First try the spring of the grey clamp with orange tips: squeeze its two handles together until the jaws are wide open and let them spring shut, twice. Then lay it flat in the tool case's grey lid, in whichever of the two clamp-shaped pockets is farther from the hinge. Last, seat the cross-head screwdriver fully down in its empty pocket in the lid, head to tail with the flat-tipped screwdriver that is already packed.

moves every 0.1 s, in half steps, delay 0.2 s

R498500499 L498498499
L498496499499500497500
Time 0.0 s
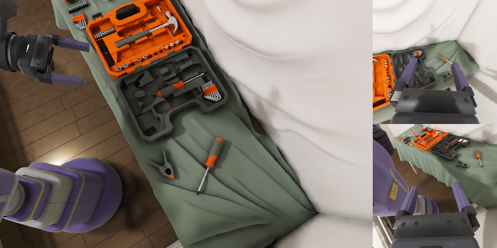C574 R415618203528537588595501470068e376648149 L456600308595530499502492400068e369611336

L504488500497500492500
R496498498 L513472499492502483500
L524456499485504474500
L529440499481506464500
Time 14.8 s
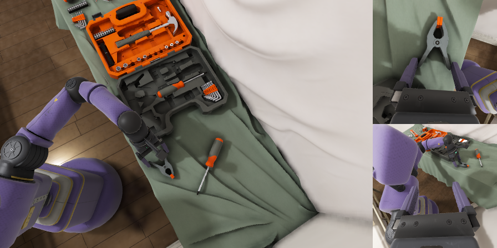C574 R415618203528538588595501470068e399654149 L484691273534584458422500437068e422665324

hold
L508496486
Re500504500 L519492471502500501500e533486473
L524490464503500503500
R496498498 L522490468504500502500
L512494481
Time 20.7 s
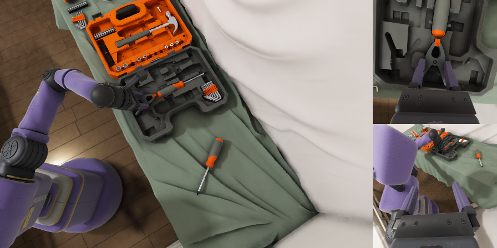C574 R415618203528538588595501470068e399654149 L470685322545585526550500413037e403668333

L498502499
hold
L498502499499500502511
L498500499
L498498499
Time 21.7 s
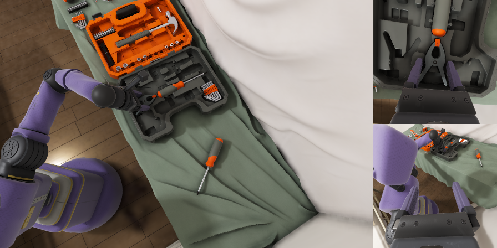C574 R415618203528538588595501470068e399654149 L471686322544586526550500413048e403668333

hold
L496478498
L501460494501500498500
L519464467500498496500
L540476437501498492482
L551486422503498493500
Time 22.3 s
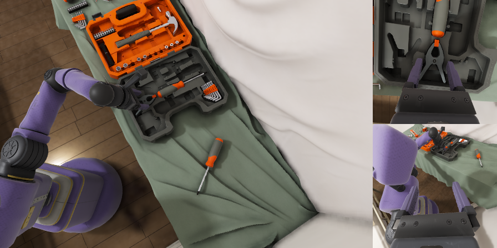C574 R415618203528538588595501470068e399654149 L471682322545586526550500413048e405667332

L553490416501498492500
L556492415502498490500
L554494414502500490500e565476445
L554496414502500490500e563480440
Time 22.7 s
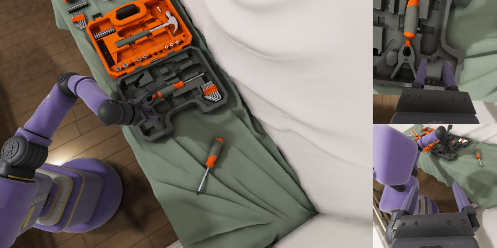C574 R415618203528538588595501470068e399654149 L482678306548583527552498414030e419662325

L556496415502498490500e562486431
L556500415500498489500e559488423
L554502414500500489500
L554502414502500490500
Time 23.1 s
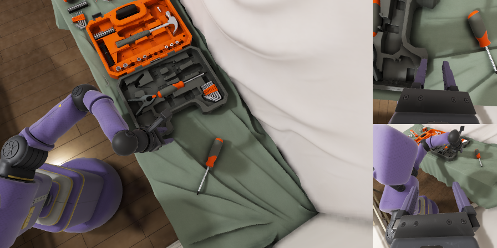C574 R415618203528538588595501470068e399654149 L493678290553580529552497415030e433658313

L554502414502498490500
L556504415500498489500
L553504421502500490500
L544506432502500490500
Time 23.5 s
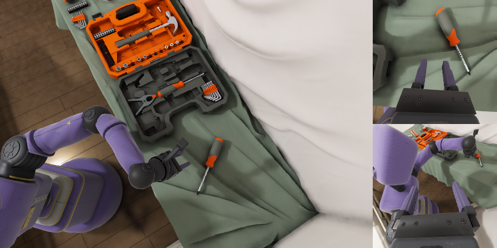C574 R415618203528538588595501470068e399654149 L506678271557576531553494416030e443656294

L531506448500500489500
L516502472501500492500
hold
hold
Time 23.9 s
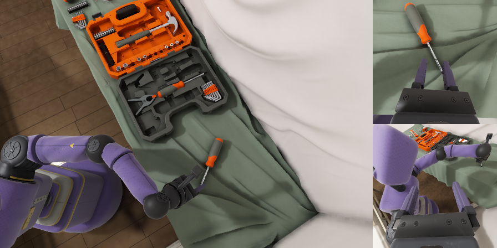C574 R415618203528538588595501470068e399654149 L518680253562571533554492416030e446657275

hold
hold
hold
L496500505
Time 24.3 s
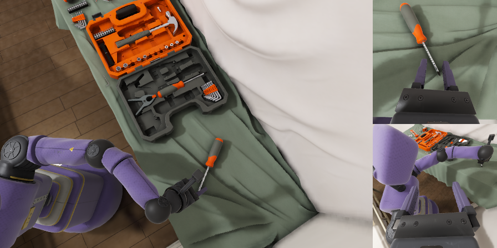C574 R415618203528537588595501470068e399654149 L519680252563570533554491416030e446657273

hold
L496500505
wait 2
L500520504500498500500
L507538505
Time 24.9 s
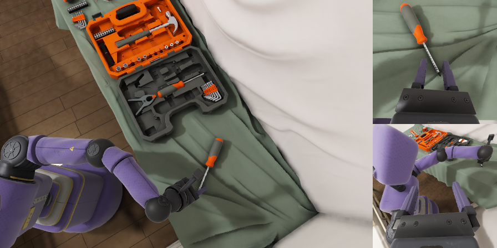C574 R415618203528537588595501470068e399654149 L519680253563570533554491416030e446657273

L507538505
L504530506497500501500
L501522507
L499516506500500500500
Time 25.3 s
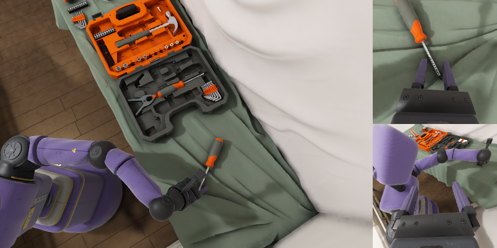C574 R415618203528537588595501470068e399654149 L521687253563570534555492417030e447660272

hold
hold
L495498502500500500491
hold
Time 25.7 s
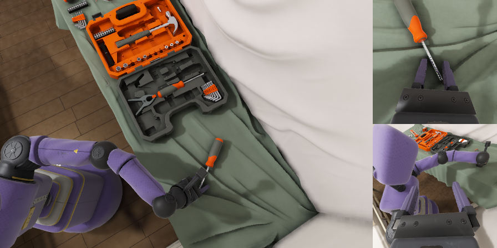C574 R415618203528537588595501470068e399654149 L522690254562571534555491417030e447662272

hold
hold
L495498502498500499495
hold
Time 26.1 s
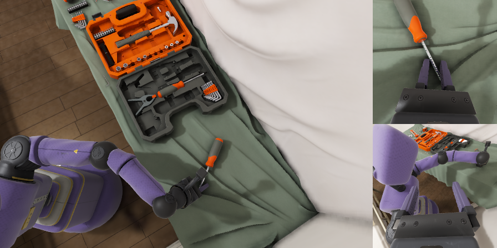C574 R415618203528537588595501470068e399654149 L522690254562571534555492417021e447662272

hold
hold
L495500502500500500492
L495500502500500500492
L497504503500500500503
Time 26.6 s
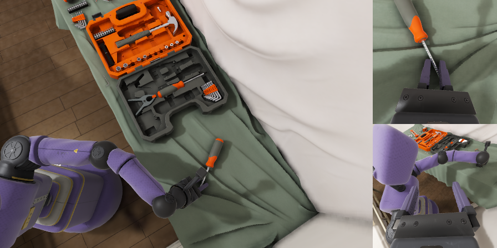C574 R415618203528537588595501470068e399654149 L522690254562571533555491417016e447662272

L498504504500500500495
hold
L497504503500500500495
L495500502500500500491
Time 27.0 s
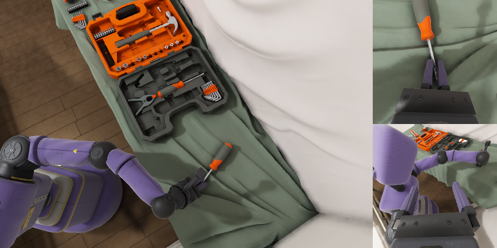C574 R415618203528537588595501470068e399654149 L521689254563570534555491417010e447662272

hold
hold
hold
hold
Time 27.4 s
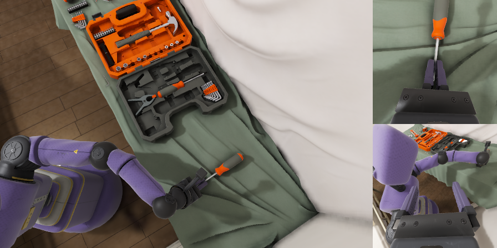C574 R415618203528537588595501470068e399654149 L522690254563570534555491417005e447662272

hold
hold
L492498503
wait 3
L495488502504504502500
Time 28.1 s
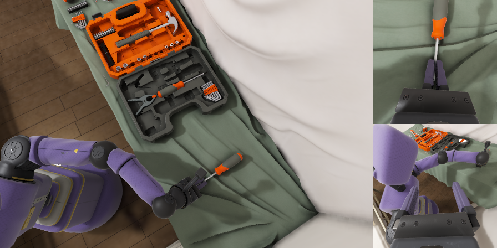C574 R415618203528537588595501470068e399654149 L521690254562571534555491417005e447662273

L494474504506508502500
L492460503506508502500
L490452504507508503500
L485448505507508503500
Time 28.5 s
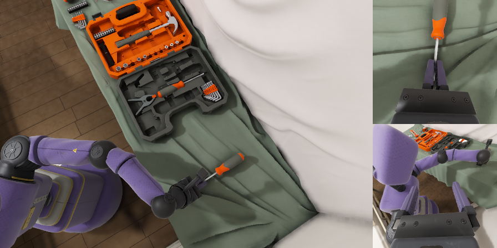C574 R415618203528537588595501470068e399654149 L521686254562571533552494415005e447661273

L482450507507506503500
L486470507504504502500
L494490504
hold
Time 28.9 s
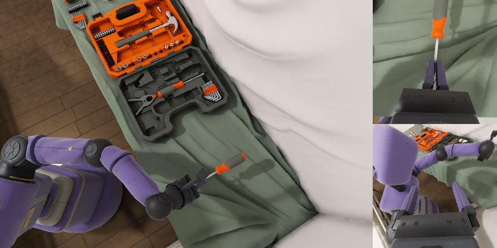C574 R415618203528537588595501470068e399654149 L519676255562571533548500412005e446655273

hold
hold
hold
L487496525500500500500
L478494552
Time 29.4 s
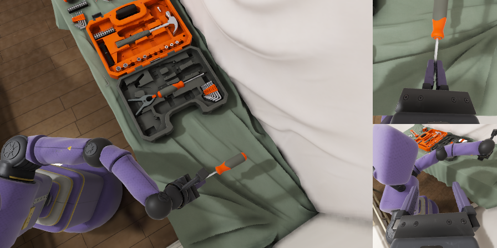C574 R415618203528537588595501470068e399654149 L519676255562571533547500412005e445655273

L470494576499500502500
L465494592
L464496600
L463498602498498504500
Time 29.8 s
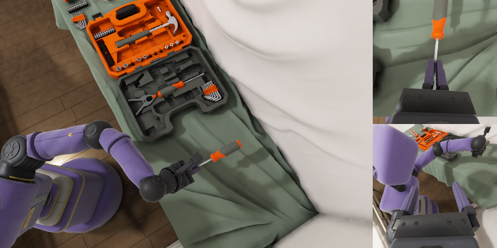C574 R415618203528537588595501470068e399654149 L515675264562571533547500412005e445655286

L464500600
L464500600
L465500598499500502500
L463500597
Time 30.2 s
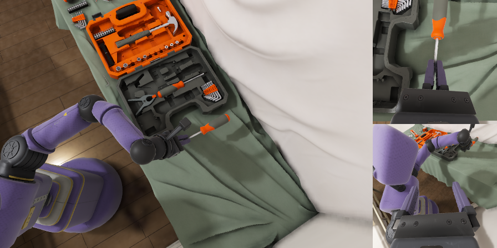C574 R415618203528537588595501470068e399654149 L507675289561572533547500412005e437657305

L463500597
L465500598499498502500
L465502598
L463504597501500503500
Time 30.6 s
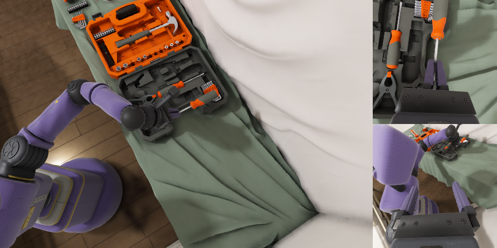C574 R415618203528538588595501470068e399654149 L499675310560573532547499412005e426661320

L464506595
L465506592
L470506576500498500500
L477506553499498502500
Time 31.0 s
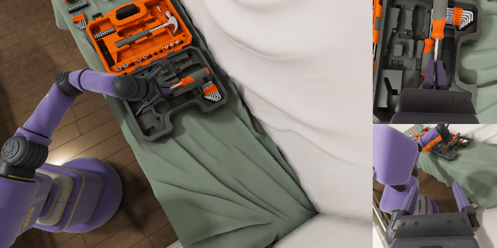C574 R415618203528538588595501470068e399654149 L492677332559575531547500412005e415664328

L488504528
L494500508
hold
hold
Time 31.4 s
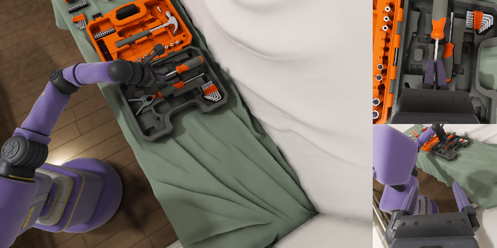C574 R415618203528538588595501470068e399654149 L488678342558575531548500412005e409666331

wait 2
L500496496
L501496494
L500496496
hold
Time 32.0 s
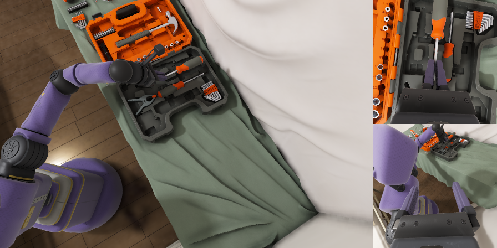C574 R415618203528538588595501470068e399654149 L488678342558575531548500412005e409666330

hold
L496518498501502498500
L496538498
L498534499
L498522499
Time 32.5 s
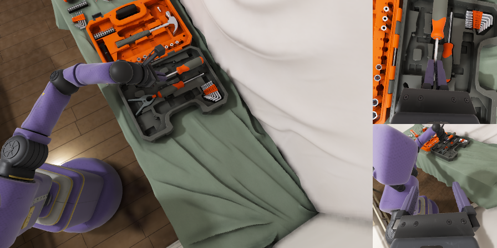C574 R415618203528538588595501470068e399654149 L489679342558575531547500412005e409666331

L496516498
L496510498501500498500
hold
hold
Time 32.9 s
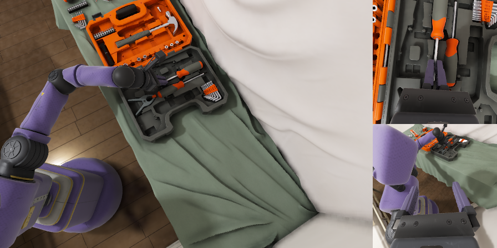C574 R415618203528538588595501470068e399654149 L489686342558575531547500412005e407667332

hold
L498500499499500502510
L498500499499500502509
hold
hold
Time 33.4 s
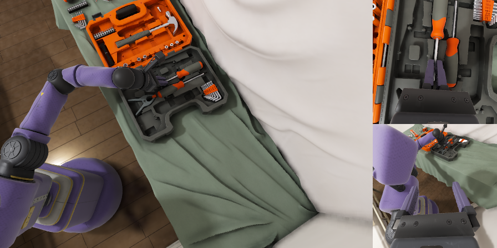C574 R415618203528538588595501470068e399654149 L489687342559574531547500412005e406667332

hold
hold
L499486497
L500468500501500498500
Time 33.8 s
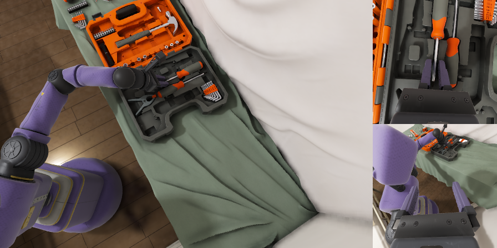C574 R415618203528538588595501470068e399654149 L489687342558575531547500412014e407667332

L513458505502500494500
L532458516505500489500
L553466529509500484492
L572476539510500481500
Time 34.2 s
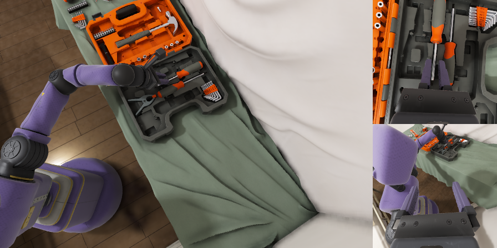C574 R415618203528538588595501470068e399654149 L489683342559574531547500412014e409666331

Re501502503 L579488540510500481500e559482464
L573500538510500481500
L555506530509500484500
L532514518506498492500
